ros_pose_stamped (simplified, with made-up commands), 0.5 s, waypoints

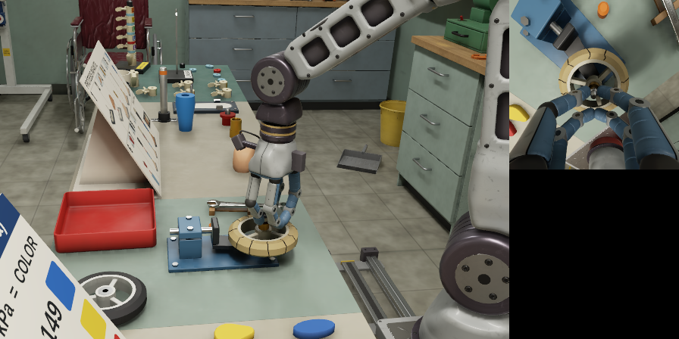R 600 -214 88, 0 0 -100, -71 -71 0, 8, tips 18 -12 146, 18 12 146, -18 6 143, -18 -5 143. Camera 805 630 551, -18 -90 -39, -98 18 4
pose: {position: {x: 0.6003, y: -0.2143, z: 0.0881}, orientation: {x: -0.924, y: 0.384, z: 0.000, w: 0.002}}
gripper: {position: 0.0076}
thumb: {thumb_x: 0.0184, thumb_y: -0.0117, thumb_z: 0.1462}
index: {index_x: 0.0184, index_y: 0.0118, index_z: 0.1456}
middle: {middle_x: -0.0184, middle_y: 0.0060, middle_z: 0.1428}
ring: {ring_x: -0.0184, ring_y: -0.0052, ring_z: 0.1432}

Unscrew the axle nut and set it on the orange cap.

pose: {position: {x: 0.5962, y: -0.2346, z: 0.0890}, orientation: {x: -0.978, y: -0.209, z: -0.001, w: 0.001}}
gripper: {position: 0.0000}
thumb: {thumb_x: 0.0183, thumb_y: 0.0021, thumb_z: 0.1401}
index: {index_x: 0.0184, index_y: -0.0058, index_z: 0.1377}
middle: {middle_x: -0.0184, middle_y: -0.0044, middle_z: 0.1375}
ring: {ring_x: -0.0184, ring_y: 0.0053, ring_z: 0.1378}
